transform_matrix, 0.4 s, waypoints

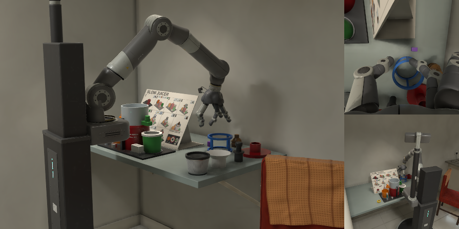R 640 -2 881, -5 27 -96, 100 7 -3, 40, tips 0 -33 176, 30 123 158, 0 30 178, -30 125 157. Base. Camera -757 -1759 1317, 55 82 -17, 83 -56 -1
matrix: -0.059 0.997 -0.050 0.640 0.960 0.071 0.271 -0.002 0.274 -0.032 -0.961 0.881; gripper: 0.040; thumb: 0.000 -0.033 0.176; index: 0.030 0.123 0.158; middle: 0.000 0.030 0.178; ring: -0.030 0.125 0.157
base: 0.000 0.000 0.000

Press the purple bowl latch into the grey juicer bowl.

matrix: -0.072 0.997 -0.033 0.692 0.976 0.077 0.203 0.025 0.205 -0.017 -0.979 0.827; index: 0.030 0.125 0.157
base: 0.000 0.000 0.001
